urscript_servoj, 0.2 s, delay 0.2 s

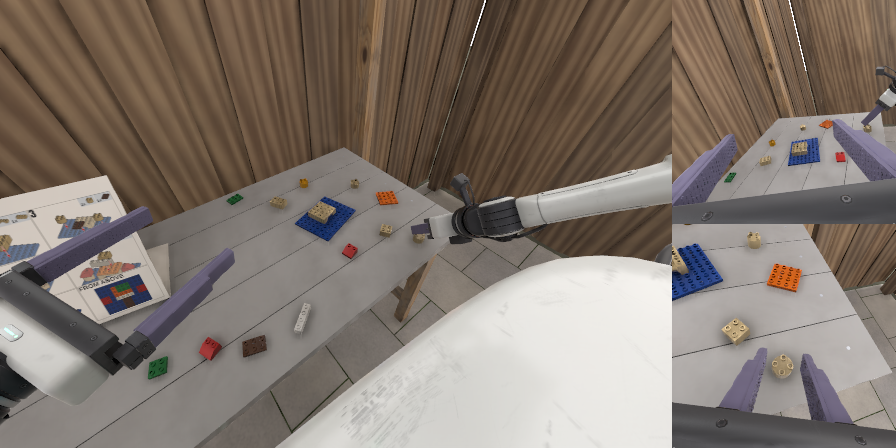R joints 26 103 -69 123 -165 34 95, 395 -510 59, 61 -21 -77, -32 -95 0, 45. L joints 10 16 -12 141 -125 64 -23, 425 7 315, 54 -83 -14, -84 -53 -14, 128. Torso joints 309. Base. Camera 137 -44 559, 58 -39 -72, -55 -83 0
servoj([0.4480, 1.7897, -1.2022, 2.1508, -2.8712, 0.5908, 1.6529]) # right
rq_move(165) # right
servoj([0.1666, 0.2805, -0.2110, 2.4522, -2.1861, 1.1098, -0.4020]) # left
rq_move(0) # left
set_torso([0.309])
set_base([0.000, 0.000, 0.0000])

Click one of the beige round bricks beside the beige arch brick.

servoj([0.9303, 1.7104, -1.6664, 2.0879, -2.8608, 0.6150, 1.5452]) # right
servoj([0.1705, 0.2796, -0.2113, 2.4530, -2.1872, 1.1130, -0.3981]) # left
set_torso([0.308])
set_base([0.000, 0.000, -0.0001])
